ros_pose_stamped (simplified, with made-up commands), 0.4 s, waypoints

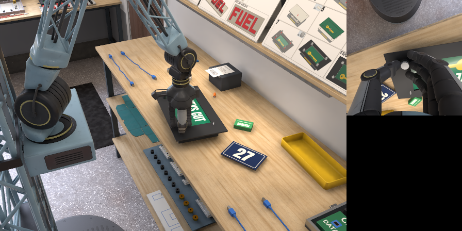R 504 -32 78, 0 0 -100, 31 95 0, 21, tips 0 -21 175, 30 16 177, 0 23 179, -30 15 176. Camera 98 -1019 869, 29 77 -57, 93 -37 -2
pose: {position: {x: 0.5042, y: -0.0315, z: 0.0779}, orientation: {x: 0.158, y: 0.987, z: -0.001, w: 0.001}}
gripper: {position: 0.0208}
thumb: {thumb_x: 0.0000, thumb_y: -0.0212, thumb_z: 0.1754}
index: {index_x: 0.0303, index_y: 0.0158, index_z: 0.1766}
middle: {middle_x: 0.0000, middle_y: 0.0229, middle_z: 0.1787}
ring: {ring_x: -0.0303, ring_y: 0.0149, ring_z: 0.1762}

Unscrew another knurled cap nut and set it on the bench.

pose: {position: {x: 0.5050, y: -0.0320, z: 0.0777}, orientation: {x: -0.232, y: 0.973, z: -0.001, w: 0.002}}
gripper: {position: 0.0057}
thumb: {thumb_x: 0.0000, thumb_y: -0.0121, thumb_z: 0.1724}
index: {index_x: 0.0303, index_y: 0.0148, index_z: 0.1766}
middle: {middle_x: 0.0000, middle_y: 0.0124, middle_z: 0.1757}
ring: {ring_x: -0.0303, ring_y: 0.0133, ring_z: 0.1763}
